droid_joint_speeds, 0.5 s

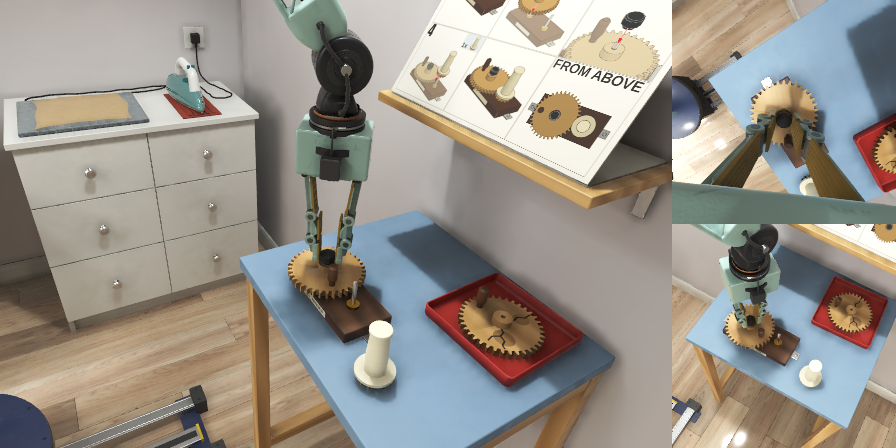R joints 23 55 90 0 35 -75, 825 -339 91, 0 0 -100, 79 -61 0, 29. Torso joints 224. Camera 448 -948 594, 46 71 -53, 86 -50 6

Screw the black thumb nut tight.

[0.00, 0.00, 0.00, 0.00, 0.00, 1.56, 0.88, 0.000]
